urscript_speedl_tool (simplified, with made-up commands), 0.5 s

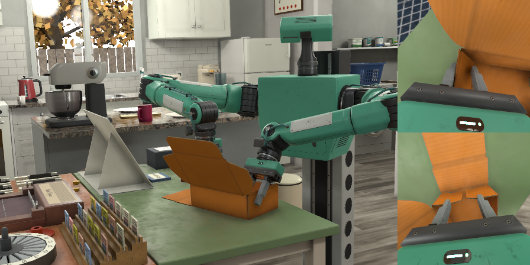R 12 378 1545, 0 100 -2, 69 1 72, 60. L 139 408 1377, -42 79 -45, -73 1 69, 35. Base. Camera 457, -1 15 99, 100 4 0

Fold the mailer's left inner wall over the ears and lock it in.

right: speedl(in_tool([0.000, 0.000, 0.000, 0.00, 0.00, 0.00]), a=5)
right: rq_move(112)
left: speedl(in_tool([-0.019, -0.012, 0.024, 0.00, -0.01, 0.01]), a=5)
left: rq_move(203)
set_base([0.000, 0.000, 0.000])
